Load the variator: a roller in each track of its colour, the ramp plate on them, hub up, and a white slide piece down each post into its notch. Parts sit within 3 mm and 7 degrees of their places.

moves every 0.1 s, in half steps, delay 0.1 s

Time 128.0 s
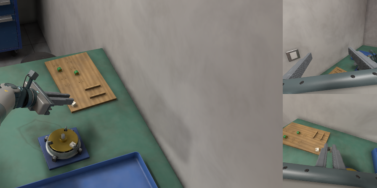C545 R467771507567554552561500421015e413689401 L400688597595507469470495405128e303760631

R460510371491526512500
R461518383493524510500
R466526398496520508500e454480463
R472534426
R481538451498506502500
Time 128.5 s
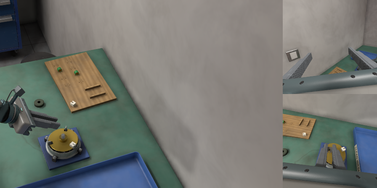C545 R459774480570562536546500411015e400681389 L400688597595507469470495405128e303760631

R490532473
R493524488
R496510496500502500500
R496504500
hold
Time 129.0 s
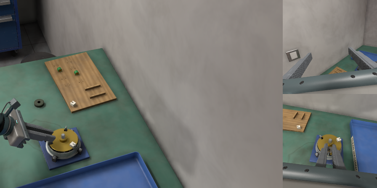C545 R457781473570563533543500410015e399682388 L400688597595507469470495405128e304760631

R498498502
hold
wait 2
R496496502
hold
hold
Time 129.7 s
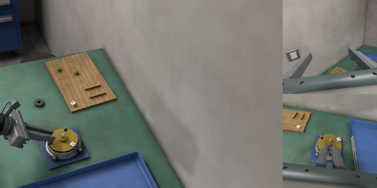C545 R457781473570563533543500410015e399682389 L400688597595507469470495405128e304760631

R498498502
hold
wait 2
R500500502
R500506502
R500510502
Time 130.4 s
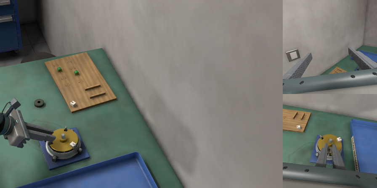C545 R457781474570563533543500410015e399682389 L400688597595507469470495405128e304760631

R498512502
R498510500
R496510498
R496508498
R494508498
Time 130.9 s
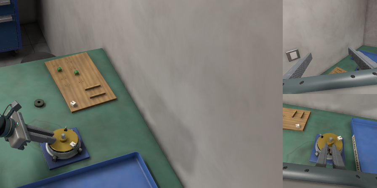C545 R457784474570563533543500410015e401683390 L400688597595507469470495405128e304760631

R496506498
R496506498
R498506500
R498506502
hold
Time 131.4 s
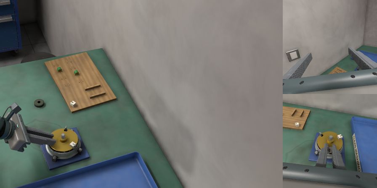C545 R457786473570563533543500410015e402684391 L400688597595507469470495405128e304760631

hold
hold
R496498500500500500510
R496498500500500500506
R496496500
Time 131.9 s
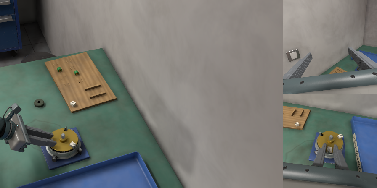C545 R457787474570563533543500410025e403684391 L400688597595507469470495405128e304760631

R498484500
R498470502
R500450508500506500500
R503436516500512500504
R512436535500524500500
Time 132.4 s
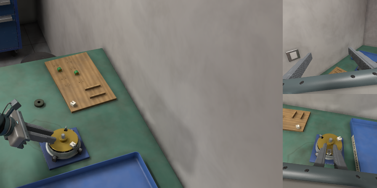C545 R457781474571563532541500409021e401683390 L400688597595507469470495405128e304760631

R521448551500532500500
R526468570500540500500e599548584
R529482580498544502500e619554621
R529492588498548500500e630554646
R527500590498548500500e619558661
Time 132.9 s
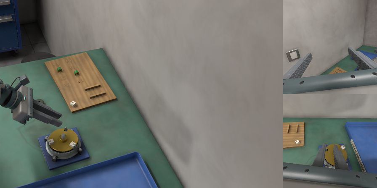C545 R463773487576564512515500401025e414689401 L400688597595507469470494405128e303760631

R523506592500548500500e602558668
R519508591500548500500e586552673
R515512591500548500500
R511514593500548500500
R509518593500548502500
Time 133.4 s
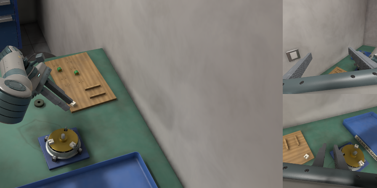C545 R468775507575565484479500402025e436700437 L400688597595507469470495405128e303760631

R507524591500548502500
R503532580500544500500
R500538568500540500500
R497544550502532500500
R498546534502522500500
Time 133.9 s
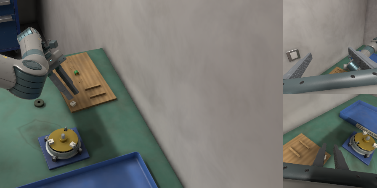C545 R470782525564565459447499415025e440711470 L400688597595507469470494405128e303760631

R497540518502512500500
R498528508
hold
R498504500
hold
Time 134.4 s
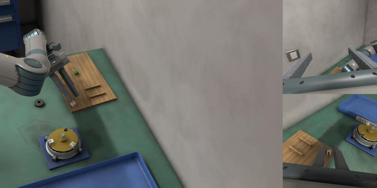C545 R470790529560566455440500420025e439717479 L400688597595507469470495405128e303760631

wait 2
R498506498
R498514498
R498526498
R498530500
R498526500
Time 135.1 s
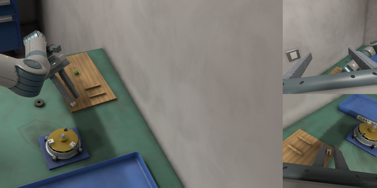C545 R470792529560566455441500420025e438718479 L400688597595507469470494405128e303760631

R496516500
R498508500
R498502500
hold
hold
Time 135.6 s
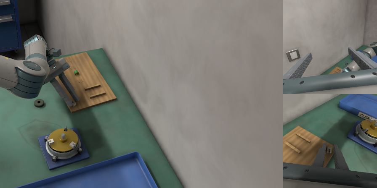C545 R470796529560566455441500420025e437721480 L400688597595507469470495405128e303760631

R498496500500500500484
hold
hold
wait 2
R498498500500500498494
hold
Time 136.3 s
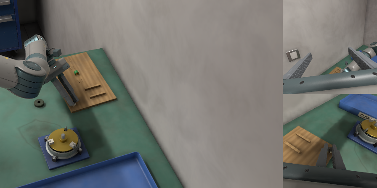C545 R470796529560566455441500420015e437721480 L400688597595507469470494405128e303760631

hold
hold
R496486500
R496472498
R498450498500504500500e512468505
R498436494500512500500e517448511
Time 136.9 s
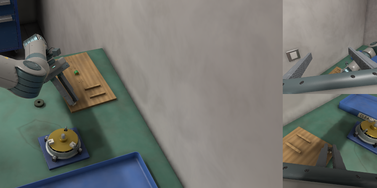C545 R470794529561566455441500419015e438720480 L400688597595507469470494405128e303760631

R499430488500522500500e519440519
R497432478500530500500e519436521
R498438462498538500500e517436517
R499442448498544500500e516434507
R500450436500546500500e514434497
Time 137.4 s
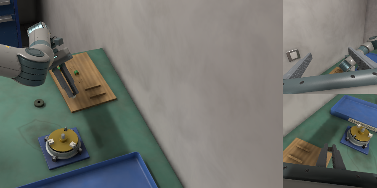C545 R470781525553566446428501430015e442707482 L400688597595507469470494405128e303760631

R498460428500546500500e511440487
R497470422500546500500e509446483
R495478420500546500500e507448480
R491482419500546500500e507446482
R489484421500546500500e505450482
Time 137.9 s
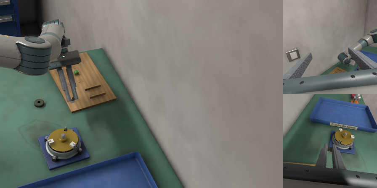C545 R470773509531565431409501459015e444694478 L400688597595507469470495405128e303760631

R485490421500546500500e503454480
R483498423500546500500e500474470
R482512431500542500500e500498472 Le498502500
R483524443500538500500e499516480
R488536461500528500500
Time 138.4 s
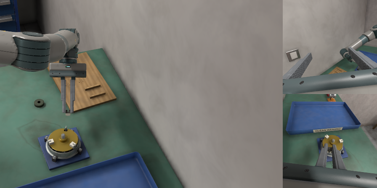C545 R468772492506566425400500493015e445685471 L400688597595507469470495405128e303759630

R491538477500520500500
R493534490500512500500
R494524496
hold
hold
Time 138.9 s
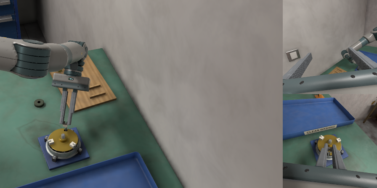C545 R466780487494565424400500508015e444690470 L400688597595507469470495405128e304760631

hold
hold
R498502500
R498506500
R498510500
R498512500
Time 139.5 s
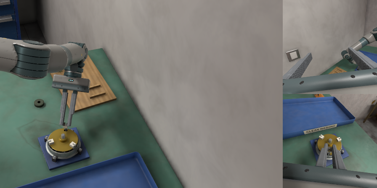C545 R466781486494565425400500508015e444691470 L400688597595507469470495405128e304760631

R498510500
R498510500
R496508502
R494506504
R496506504
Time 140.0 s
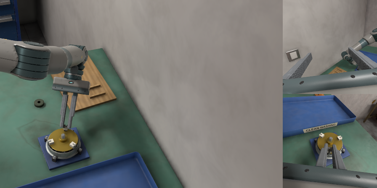C545 R466784486494565425400500508015e444693471 L400688597595507469470495405128e304760631

R496506502
R498506502
R498506500
hold
hold
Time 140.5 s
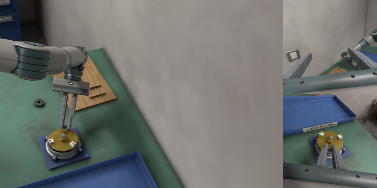C545 R466785487494565424400500508015e444694472 L400688597595507469470495405128e304760631

hold
R498498500
R498492500
R500490500
R502490502
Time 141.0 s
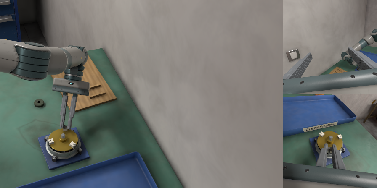C545 R466785487494565424400500508015e444694472 L400688597595507469470494405128e304760631

R500494502
R500498502
R500502502
R500504502
R500506500
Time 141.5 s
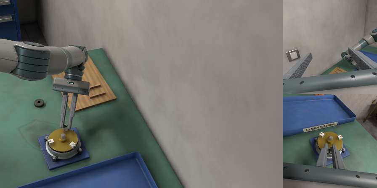C545 R466785487494565424400500508015e444694472 L400688597595507469470495405128e304760631

R500506500
R498504500
hold
hold
hold
R498498502500500498510
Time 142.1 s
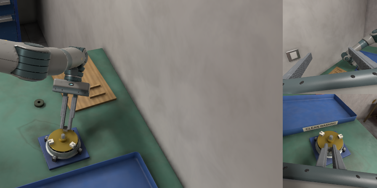C545 R466786487494565425400500508015e444694472 L400688597595507469470495405128e304760631

R500498502500500498506
hold
hold
R496494500
R496484498
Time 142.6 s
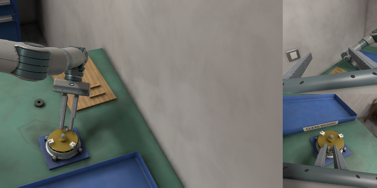C545 R467787487494566425400501508021e444694472 L400688597595507469470495405128e304760631

R496468500500500500540
R496452500500496500540
R496442502500492500531
R496440502500484500500e503458490
R494442506500474500500e502460492
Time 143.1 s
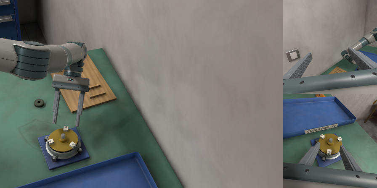C545 R467780487496566425400501506070e444691469 L400688597595507469470495405128e304760631

R487442515500464500500
R478444525500458502500
R470452532500456502500
R464464536500458502500
R464474532500466500500
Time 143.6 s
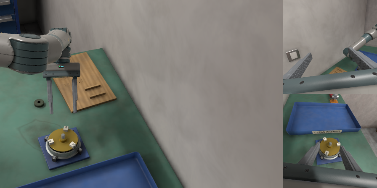C545 R464768491516566427402500479070e444682466 L400688597595507469470495405128e304760631

R468480526500474500500
R475484519500482500500
R481488515
R487492509500496500500
hold
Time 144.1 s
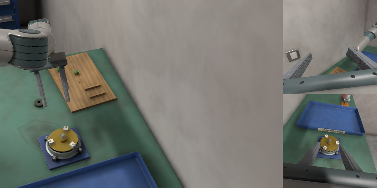C545 R458764496530566431408500460070e444679468 L400688597595507469470495405128e304760631

hold
hold
hold
hold
hold
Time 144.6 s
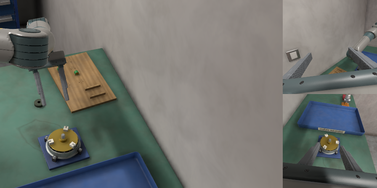C545 R457764497530566432408500460070e445679468 L400688597595507469470495405128e304760631

hold
hold
hold
hold
hold
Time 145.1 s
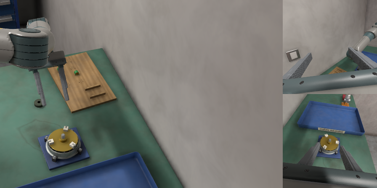C545 R457764497530566432408500460070e445679468 L400688597595507469470495405128e304760631

done
